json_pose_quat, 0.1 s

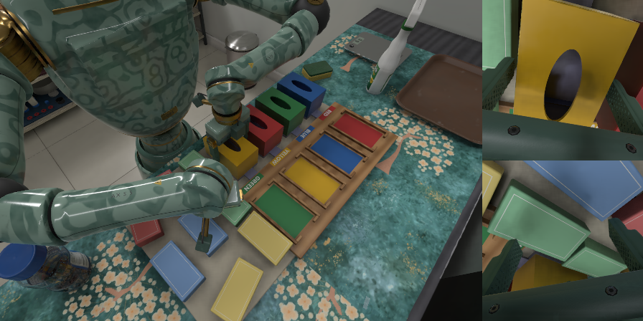R 488 -101 86, -25 18 -95, -60 -80 0, 95. L 386 45 76, -1 0 -100, -1 100 0, 99. Base. Camera 701 -209 609, -41 38 -83, 71 71 -2
{"right": {"position": [0.488, -0.101, 0.086], "rotation": [0.046, -0.938, 0.310, 0.147], "gripper": 0.095}, "left": {"position": [0.386, 0.045, 0.076], "rotation": [0.004, 0.005, -1.000, 0.000], "gripper": 0.099}, "base": [0.000, 0.000, 0.000]}

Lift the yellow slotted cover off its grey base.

{"left": {"position": [0.387, 0.045, 0.076], "gripper": 0.075}}
